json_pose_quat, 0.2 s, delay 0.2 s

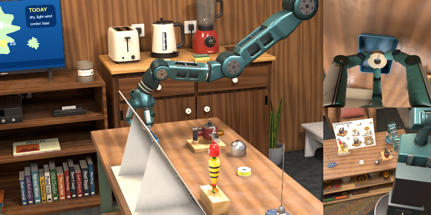R 663 160 54, 0 -1 -100, -100 3 0, 36, tips 0 -25 153, 23 13 152, -23 13 152. Base. Camera 418 1998 697, 9 -95 -29, -100 -9 -3
{"arm": {"position": [0.663, 0.160, 0.054], "rotation": [0.002, 0.695, -0.719, 0.002], "gripper": 0.036, "thumb": [0.000, -0.025, 0.153], "index": [0.023, 0.013, 0.152], "middle": [-0.023, 0.013, 0.152]}, "base": [0.000, 0.000, 0.000]}

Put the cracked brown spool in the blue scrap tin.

{"arm": {"position": [0.662, 0.160, 0.029], "rotation": [-0.001, 0.730, -0.684, -0.002], "gripper": 0.021, "thumb": [0.000, -0.016, 0.149], "index": [0.015, 0.005, 0.148], "middle": [-0.014, 0.005, 0.147]}}
